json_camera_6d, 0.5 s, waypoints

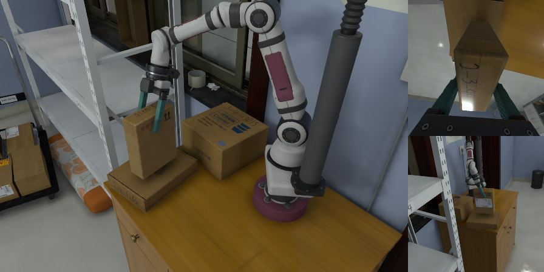R -166 -37 933, -23 92 31, 77 37 -52, 59. Camera 768, 0 -81 -59
{"arm": {"position": [-0.166, -0.037, 0.933], "rotation": [0.596, -0.113, 0.795, 0.769, 0.366, -0.524], "gripper": 0.059}}

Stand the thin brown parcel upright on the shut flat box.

{"arm": {"position": [-0.178, -0.032, 0.964], "rotation": [0.596, -0.115, 0.795, 0.767, 0.375, -0.521], "gripper": 0.057}}
